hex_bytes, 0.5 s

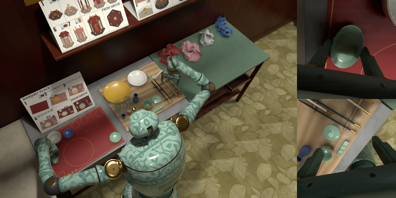R 196 1394 1031, -1 100 1, 98 1 -21, 99. L -581 1603 550, 0 100 -1, 82 0 58, 59. Base. Camera 1627, 3 84 54, 100 -3 0

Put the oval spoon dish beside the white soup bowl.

8008008008008008001AB80280284181680D7EB4D9800800800
